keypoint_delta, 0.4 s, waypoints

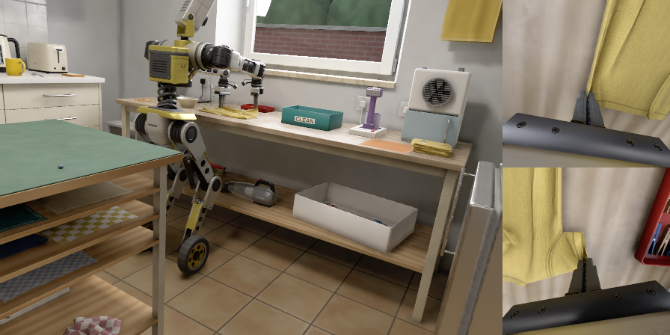R 52 285 2375, 6 99 9, 20 -10 98, 3. L -170 313 2451, -4 100 -5, -53 -6 -85, 3. Base. Camera 1121, 2 28 96, 100 -8 0

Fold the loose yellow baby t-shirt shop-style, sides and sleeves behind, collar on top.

R497491497499500496502499504 L499496499497500495502500503 B500500500
